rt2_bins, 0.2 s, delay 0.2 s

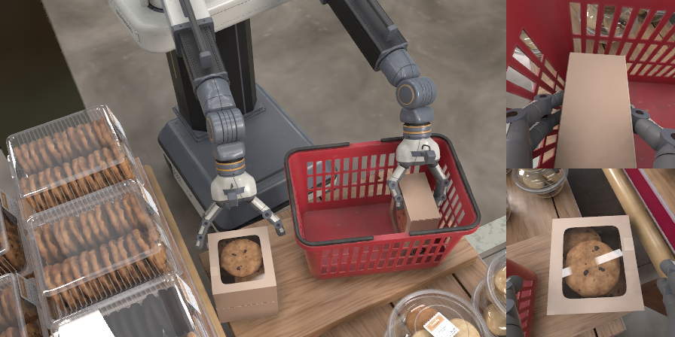R 675 -347 211, 48 -22 -85, -41 -91 1, 126, tips 0 -87 138, 12 86 139, -12 86 140. L 787 49 171, 54 -28 -79, -43 -90 3, 61, tips 0 43 145, 12 -34 146, -12 -34 146. Camera 1309 -607 1256, -58 28 -77, 51 86 -7

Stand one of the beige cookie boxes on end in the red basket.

0 133 126 119 128 128 128 0 128 128 128 128 128 128 128 128 128 128 128 128 128 128 128 121 128 131 128 128 125 127 128 125 127
